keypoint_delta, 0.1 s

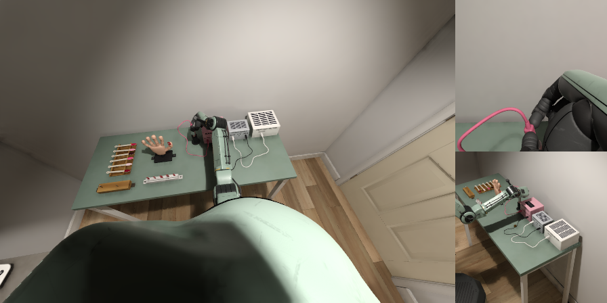R -220 684 647, -71 70 1, 2 0 100, 1, tips 23 42 128, 25 68 130, 8 55 76, -14 52 67. Base. Head 25 56. Camera 834, 0 83 56, 100 0 0

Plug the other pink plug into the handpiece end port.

R499503499502501507502500498t501509496i502491494m500500500r500500500
